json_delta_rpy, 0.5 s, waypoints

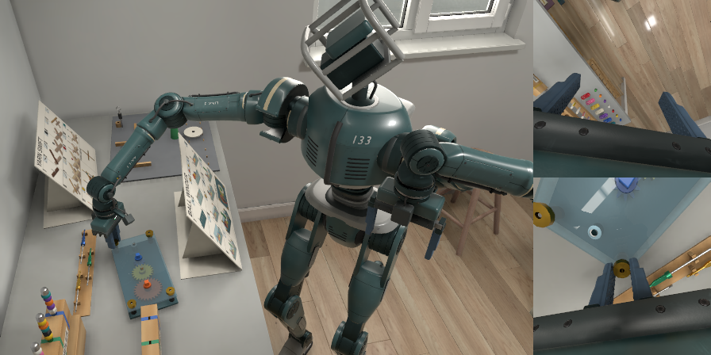R 458 -541 839, 0 -1 -100, 95 32 0, 21. L 358 260 1249, 0 0 -100, -4 100 0, 110. Base. Camera 1054 415 1932, -65 -43 -63, -57 82 2

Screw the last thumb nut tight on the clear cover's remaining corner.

{"right": {"position": {"x": 0.4, "y": 1.3, "z": 0.1}, "rotation": {"roll": 0.5, "pitch": -0.2, "yaw": -64.3}, "grip": 0.00}, "left": {"position": {"x": 0.1, "y": 0.4, "z": -0.4}}, "base": {"forward": -0.5, "left": -0.5, "turn_left": 0.0}}
